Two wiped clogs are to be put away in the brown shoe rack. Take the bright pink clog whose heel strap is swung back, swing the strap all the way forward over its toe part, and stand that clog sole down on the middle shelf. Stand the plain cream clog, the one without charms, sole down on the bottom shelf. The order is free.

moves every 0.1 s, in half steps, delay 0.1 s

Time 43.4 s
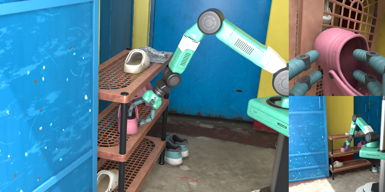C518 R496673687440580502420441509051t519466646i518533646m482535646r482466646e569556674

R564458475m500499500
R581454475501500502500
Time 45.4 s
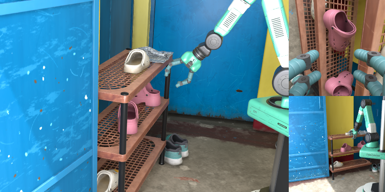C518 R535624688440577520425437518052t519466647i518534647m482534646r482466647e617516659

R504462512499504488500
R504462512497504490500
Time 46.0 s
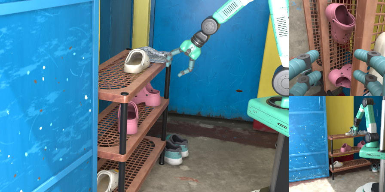C518 R537613692449583521420445523052t519466647i518534647m482534646r482466647e624514657

R424410562493506500500
R394442562493504500500
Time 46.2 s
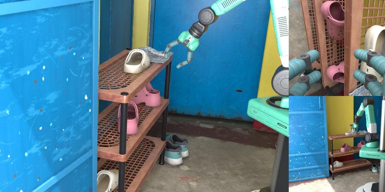C518 R534603697450584521420446526052t519466647i518534647m482534646r482466647e626513657

R377466559493502500500
R388478551496504501500
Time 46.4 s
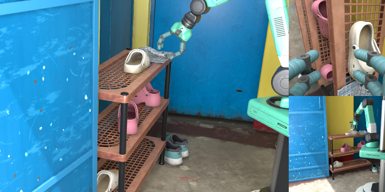C518 R524596703450585519420447528052t519466647i518534647m482534646r482466647e619516661

R411486538
R441490524
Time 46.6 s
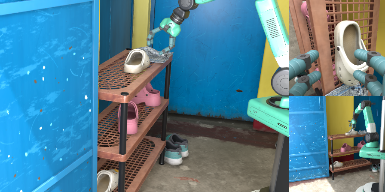C518 R513594708451585518420448530052t519466647i518534647m482534646r482466647e609520666

R470494513
hold
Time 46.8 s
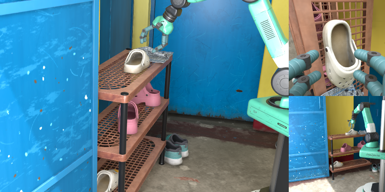C518 R506593711451585518420448531052t519466647i518534647m482534646r482466647e604523668

R500500500
hold
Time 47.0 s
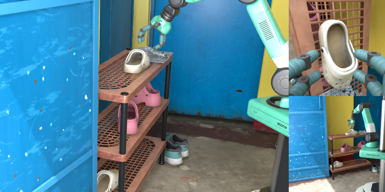C518 R505593711451585518421448531052t519466647i518534647m482534646r482466647e603524669

Rt500504500i500496500m500497500r500504500
R495518504t500505500i500495500m500495500r500505500
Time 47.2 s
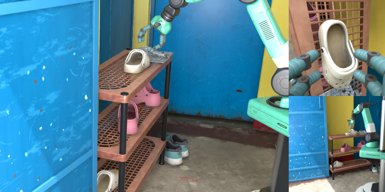C518 R505593711451585519421447531052t519466647i518534647m482534646r482466647e603524668

R489542508t500505500i500495500r500505500
R482568513t500506500i500495500m500495500r500505500
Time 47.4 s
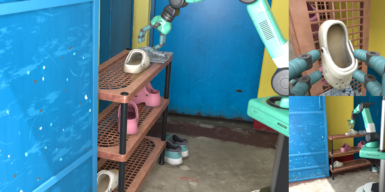C518 R505594711450585519421447531046t519469647i518532647m482532647r482469647e602524669

R480580513t500506500i500495500m500495500r500505500
R481582512503500500500t500506500i500495500m500495500r500505500
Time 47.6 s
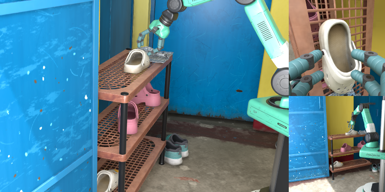C518 R503600713451585519421447531041t519472647i518529647m482529647r482471647e600526670

R486578508t500506500i500495500m500495500r500505500
R491564504t500506500i500495500m500495500r500505500
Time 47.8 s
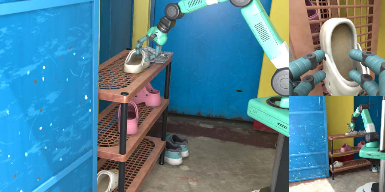C518 R501608714451585519421447531033t519476647i518526647m482526647r482474647e596529672

R492554503t500506500i500495500m500495500r500505500
R496536501t500506500i500495500m500495500r500505500
